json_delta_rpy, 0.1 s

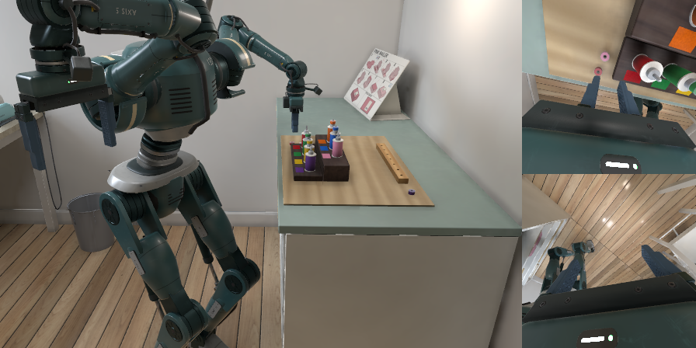R 340 -486 338, 0 0 -100, 0 -100 0, 110. L 134 491 84, 1 -1 -100, 59 -81 1, 32. Base. Camera 934 -822 568, -54 74 -40, 81 59 0

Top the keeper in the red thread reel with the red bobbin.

{"left": {"position": {"x": -4.4, "y": 3.7, "z": -10.0}, "rotation": {"roll": -0.2, "pitch": -0.1, "yaw": -0.3}}}
